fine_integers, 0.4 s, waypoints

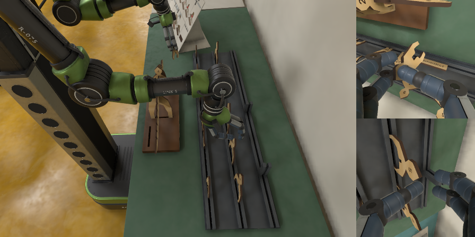R 584 -248 146, 50 -14 -86, 87 10 49, 12, tips 0 1 141, 12 32 147, -12 29 147. L 385 230 180, 21 -41 -89, 5 91 -41, 0, tips 0 -12 132, 12 -32 147, -12 -22 151. Base. Camera 451 -653 810, -6 59 -80, 100 0 -7
58389,-24842,14594,18084,19234,3387,1243,0,134,14050,1152,3244,14669,-1151,2930,14657,38473,23018,18014,37,28593,-6219,0,0,-1249,13236,1152,-3241,14666,-1151,-2171,15112,0,0,0

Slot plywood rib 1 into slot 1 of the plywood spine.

58393,-24820,14605,18085,19235,3389,1259,0,147,14048,1151,3272,14688,-1151,2932,14718,32977,17795,19729,8537,28571,-7150,5,0,-1642,12908,1151,-3235,14669,-1152,-1073,14838,5,-5,-1
